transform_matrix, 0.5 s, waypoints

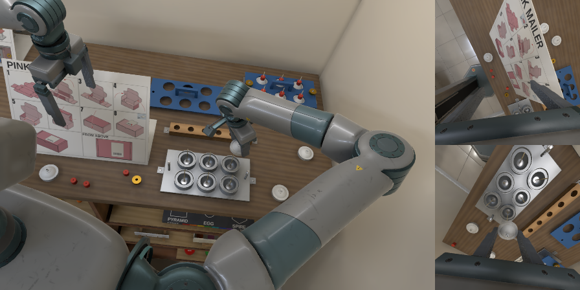R 581 -231 137, 20 -18 -96, 69 72 1, 54. L 435 201 290, -1 0 -100, 100 0 -1, 128. Base. Camera 25 -244 950, 54 8 -84, 32 -94 12
right matrix: -0.695 0.692 0.197 0.581 0.668 0.722 -0.181 -0.231 -0.267 0.006 -0.964 0.137; gripper: 0.054
left matrix: -0.001 1.000 -0.005 0.435 1.000 0.001 -0.004 0.201 -0.004 -0.005 -1.000 0.290; gripper: 0.128
base: 0.000 0.000 0.000

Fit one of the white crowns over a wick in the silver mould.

right matrix: -0.684 0.705 0.185 0.566 0.681 0.709 -0.183 -0.223 -0.260 0.001 -0.966 0.102; gripper: 0.044
